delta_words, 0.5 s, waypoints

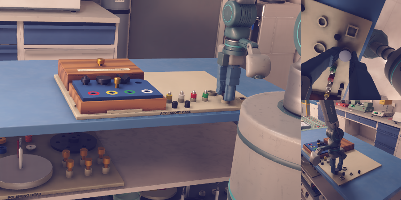R 269 417 1292, 1 100 0, 35 0 -94, 31. Base. Camera 455, 3 33 94, 100 -8 0

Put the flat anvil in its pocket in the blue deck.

R left 8 up 35 tipaway 0 close 10 B500501500
